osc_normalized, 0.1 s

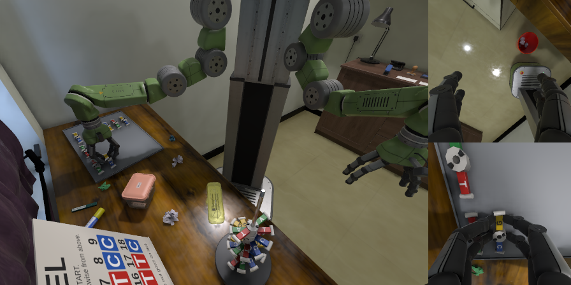R 391 -536 22, 2 5 -100, -87 50 0, 10, tips 18 -13 147, 18 13 147, -18 19 147, -18 -21 147. L 358 389 156, 0 0 -100, 0 -100 0, 126, tips 18 74 147, 18 -74 147, -18 -74 147, -18 74 147. Base. Camera 840 27 579, -76 -19 -63, -27 96 3

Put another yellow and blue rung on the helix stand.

[0.000, 0.000, 0.000, 0.000, 0.000, 0.000, 1.00, 0.000, 0.041, -0.017, 0.000, -0.052, -0.030, 0.000, -0.084, -0.030, 0.000, 0.086, -0.030, 0.000, 0.000, 0.000, 0.000, 0.000, 0.000, -1.00, 0.000, 0.000, 0.000, 0.000, 0.000, 0.000, 0.000, 0.000, 0.000, 0.000, 0.000, 0.000, 0.000, 0.000, 0.000]
